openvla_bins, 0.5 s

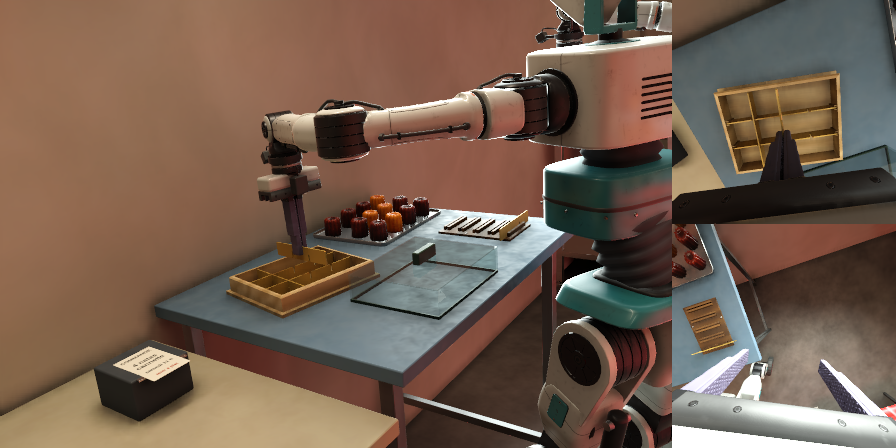R 611 -292 1693, 10 96 28, 89 -21 41, 128. L -77 52 1373, 14 96 23, 76 -26 60, 1. Base. Camera 508, -10 -96 -28

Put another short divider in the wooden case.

128 128 128 128 128 128 255 128 133 129 128 127 127 1 128 128 128
